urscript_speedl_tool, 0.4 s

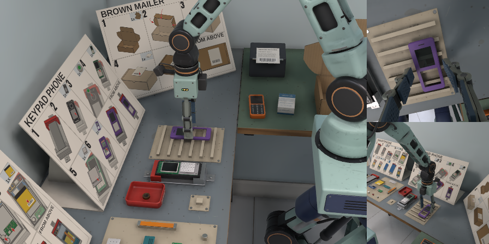R -25 823 1051, 0 100 0, 14 0 99, 62. Camera 870, -3 61 79, 100 5 0

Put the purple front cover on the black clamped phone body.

speedl(in_tool([0.000, 0.000, 0.022, 0.00, 0.00, -0.02]), a=5)
rq_move(140)
